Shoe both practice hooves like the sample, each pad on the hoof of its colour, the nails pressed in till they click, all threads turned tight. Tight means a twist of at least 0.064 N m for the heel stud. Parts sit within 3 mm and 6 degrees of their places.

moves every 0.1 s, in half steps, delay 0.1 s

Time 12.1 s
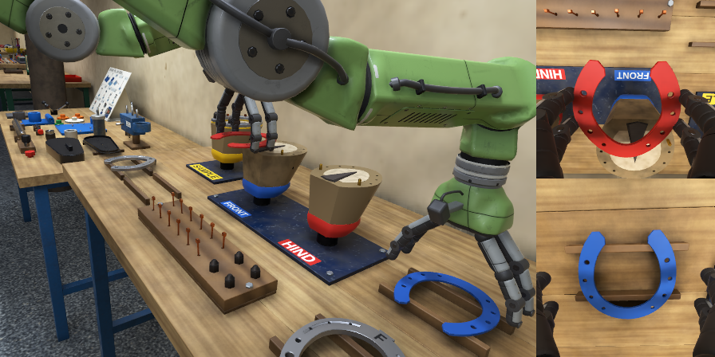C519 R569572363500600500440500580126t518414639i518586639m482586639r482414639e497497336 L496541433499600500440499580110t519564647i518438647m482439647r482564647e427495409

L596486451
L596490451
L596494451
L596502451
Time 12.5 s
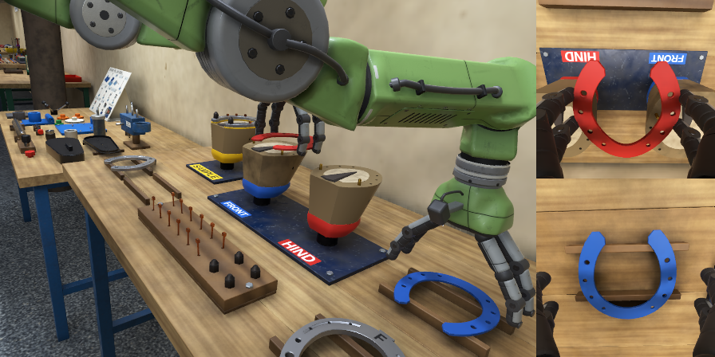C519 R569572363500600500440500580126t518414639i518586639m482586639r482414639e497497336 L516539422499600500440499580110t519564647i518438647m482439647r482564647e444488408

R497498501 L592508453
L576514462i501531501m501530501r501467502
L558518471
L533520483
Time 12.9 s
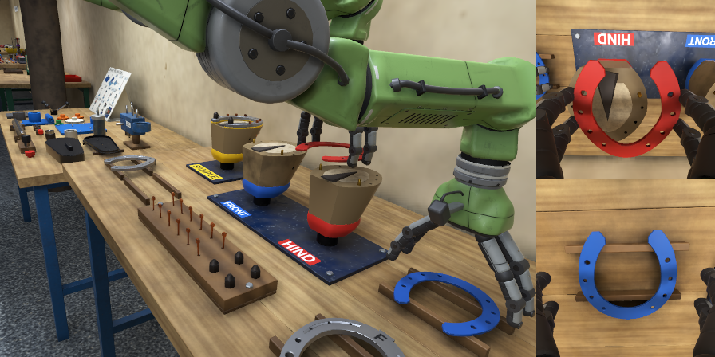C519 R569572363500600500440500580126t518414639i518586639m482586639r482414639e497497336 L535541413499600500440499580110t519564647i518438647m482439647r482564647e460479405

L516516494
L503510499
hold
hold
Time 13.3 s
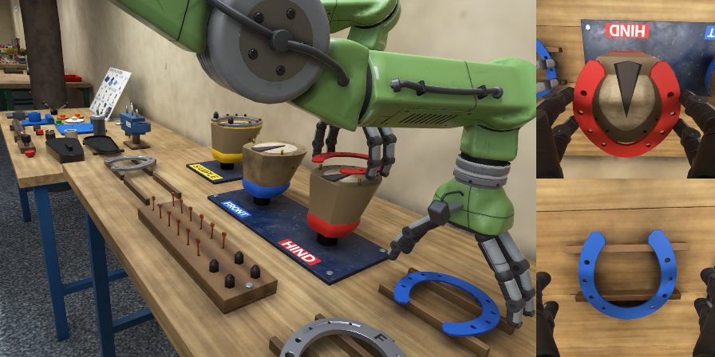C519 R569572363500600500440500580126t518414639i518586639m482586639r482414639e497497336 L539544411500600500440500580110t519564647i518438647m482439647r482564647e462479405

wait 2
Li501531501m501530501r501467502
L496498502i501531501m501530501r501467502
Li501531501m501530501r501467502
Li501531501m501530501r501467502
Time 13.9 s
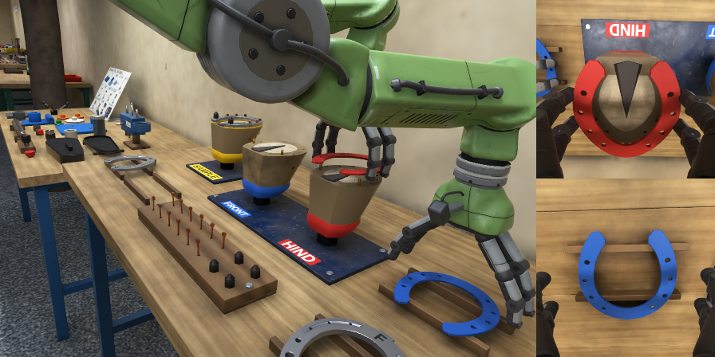C519 R569572363500600500440500580126t518414639i518586639m482586639r482414639e497497336 L539544411500600500440500580110t519564647i518438647m482439647r482564647e461479405

Li501531501m501530501r501467502
Lt498480502i501531501m501530501r501467502
Li502531501m502530501r502467502
L496502499i502531501m502530501r502467502
L497506501i502531501m502530501r502467502
L497510501499500502500i502531501m502530501r502467502
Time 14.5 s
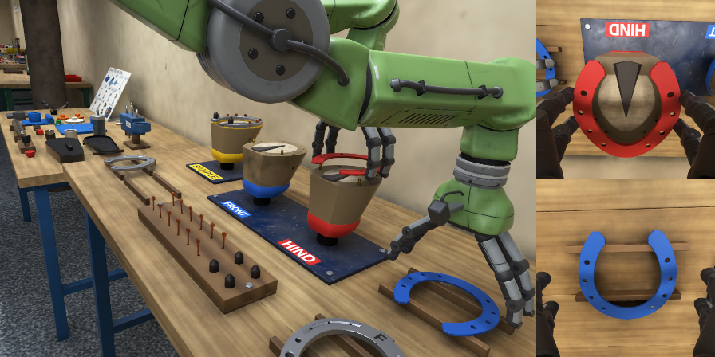C519 R569572363500600500440500580126t518414639i518586639m482586639r482414639e497497336 L539545411500600500440500580110t518564647i518438647m482439647r482564647e461479405

L497510501i502531501m502530501r502467502
L497510501i502531501m502530501r502467502
L497512501i502531501m502530501r502467502
L494512501i502531501m502530501r502467502
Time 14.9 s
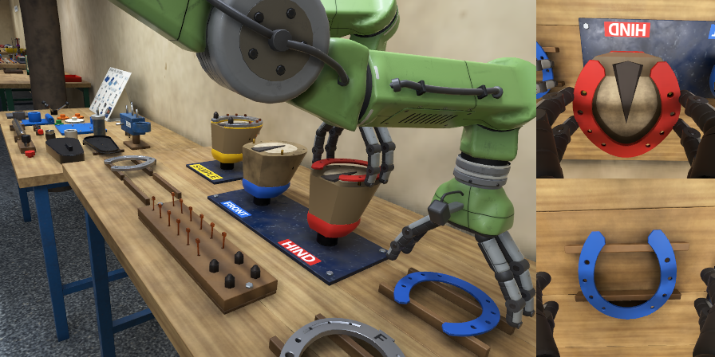C519 R569572363500600500440500580126t518414639i518586639m482586639r482414639e497497336 L539547412499600500440500580110t518564647i518438647m482439647r482564647e462479405

L496512499i502531501m502530501r502467502
L497510501i502531501m502530501r502467502
L496508499i501531501m501530501r501467502
Li501530501m501530501r501467502
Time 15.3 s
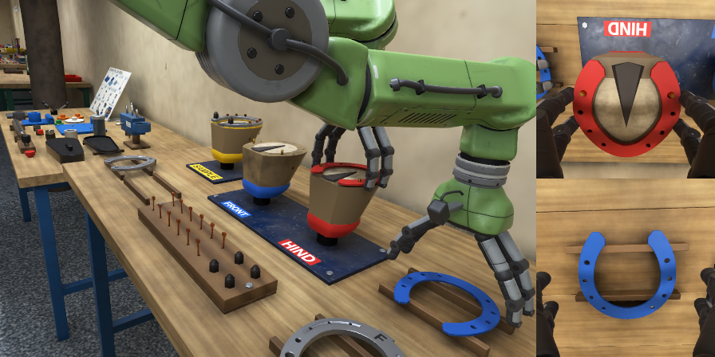C519 R569571363500600500440500580126t518414639i518586639m482586639r482414639e497497336 L539549412499600500440500580110t518564647i518438647m482439647r482564647e463479405

Li501531501m501530501r501467502
Li501530501m501530501r501467502
Li501530501m501530501r501467502
L494508501i501530501m501530501r501467502
R499504502t500506504i500494504m500494504r500506504 L494506501t500490502i501515502m501515502r501483503
R498516503 L496504499t500501500i500500501m500501500r500500501
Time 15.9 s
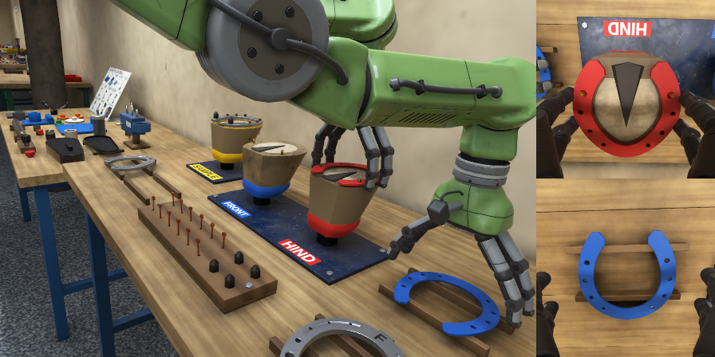C519 R569572363500600500440500580126t518415640i518586640m482586640r482414640e497497336 L539549412499600500440500580110t518564647i518438647m482439647r482564647e463479405

R495524504t500505504i500494504m500494504r500506504 L496502499i500499500m500499500r500501500
R496526502t500503502i500494503m500494503r500506503 Lt500501500i500499500m500498500r500501500
R496520502t500503501i500494503m500494503r500506503 L494498501t500501500i500499500r500501500
R496514499t500504502i500494503m500494503r500506503 Lt500502500i500498500m500498500r500502500
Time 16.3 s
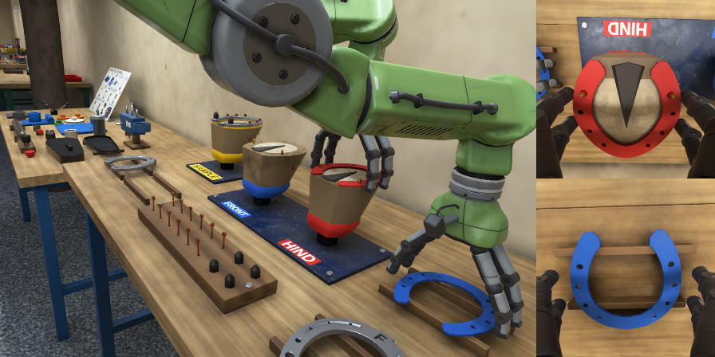C519 R569577364500600500440500580126t518421644i518578644m482578644r482422644e498498337 L539549412499600500440500580116t519567647i518436647m482436647r482567647e462479405

R497506501 L496488499t500508500i500491500m500492500r500508500
Rt500502502i500496502m500496502r500504502 L496474499t500512497i500486497m500486497r500513497
R497498501t500503502i500496501m500496501r500504501 L484454509m500488497r500510497
Rt500504501i500494500m500494500r500506500 L463434523
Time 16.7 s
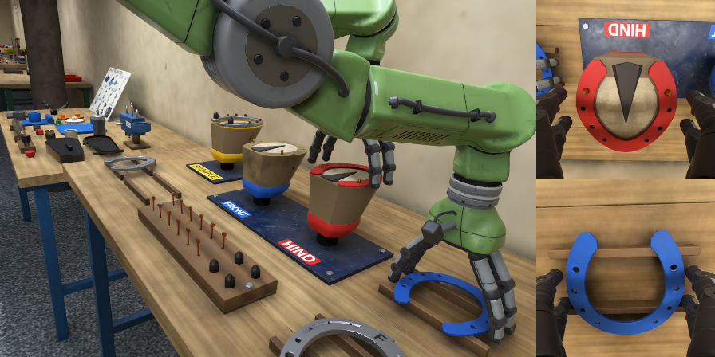C519 R569579364500600500440500580126t518424646i518573647m482573647r482427647e498498337 L538544412499600500440500580126t519578645i518423645m482424645r482578645e461479405

Rt500505501 L440432539
Rt500505500i500501500m500501500r500499500 L422448551m500498499e442524519
Rt500503502i500493503m500493503r500508503 L411470558e436532520
Rt500510503i500479505m500480505r500520505 L406486562
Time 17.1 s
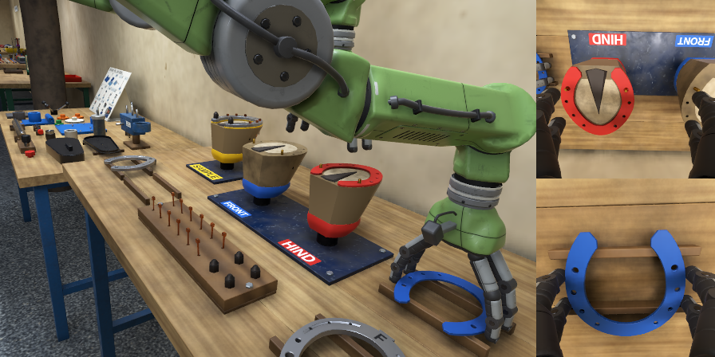C519 R568579364500600500440500580126t518428647i518572646m482572646r482428646e498497337 L524533422500600500440500580126t519580644i518421644m482421644r482579644e448484408

Rt500518505i500466505m500467505r500531505 L406498562
Rt500521505i500466504m500466504r500534505 L406508562
R498494499 L406514562
R498488499m500468504r500535505 L406520562
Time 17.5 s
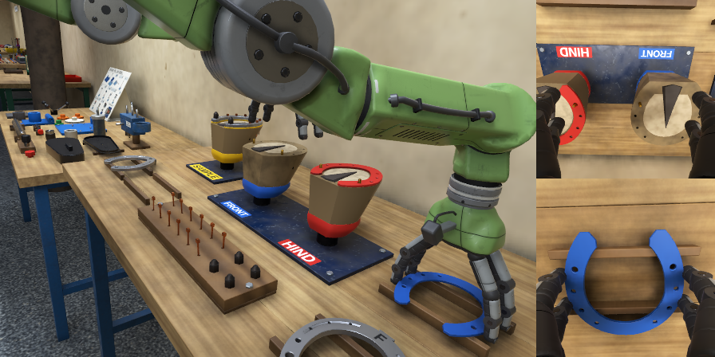C519 R569578364500600500440500580124t519429648i518569647m482568647r482429647e498497337 L504534434500600500441500580126t519580644i518421644m482420643r482579644e433490411

R497476501 L406524562
R496462502 L407528560
R494444506 L409530560
R488420514 L411532558
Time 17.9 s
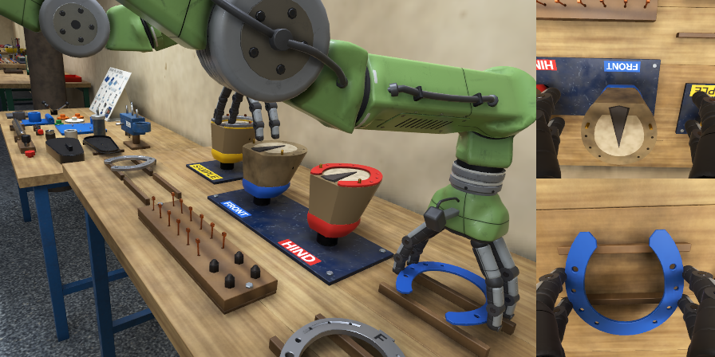C519 R568571365500600500440500580124t519429648i518569647m482568647r482429647e497496336 L485540447500600499441501580126t519580644i518421644m482420643r482579644e419496412

R483406522 L411534558e452532497
R476406532 L411534558e456532497
R468412544 L413536557e460528495
R463418552499500502500 L413536557e466522497
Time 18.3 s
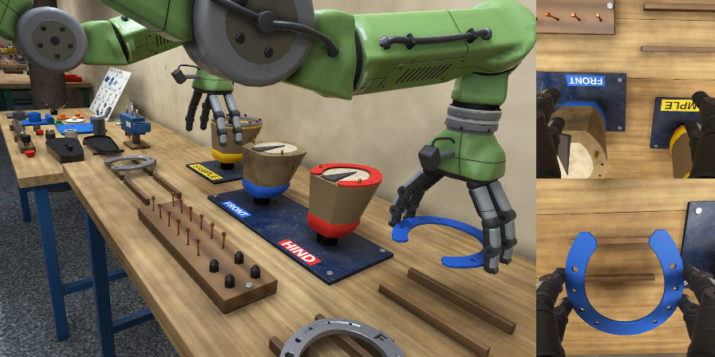C519 R564552371501600500440500580124t519429648i518569647m482568647r482429647e493493338 L467547459500600499441501580126t519580644i518421644m482420643r482579644e410502411

R457428560 L413538557e471522497
R452438569 L413538557e475520498
R448450574 L414538556
R446462577 L414536556
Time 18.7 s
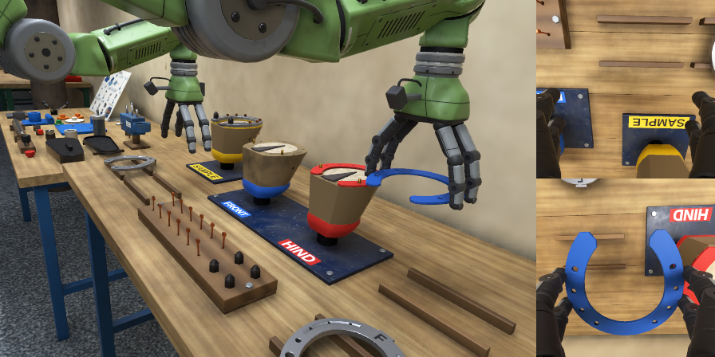C519 R554539385501600500440501580124t519429648i518569647m482568647r482429647e490489343 L449556472500600499441501580126t519580644i518421644m482420643r482579644e404506411

R444472580 L414534556
R443480582 L414534556503498499500
R443488582 L413536557
R443496582 L413532557502500501500
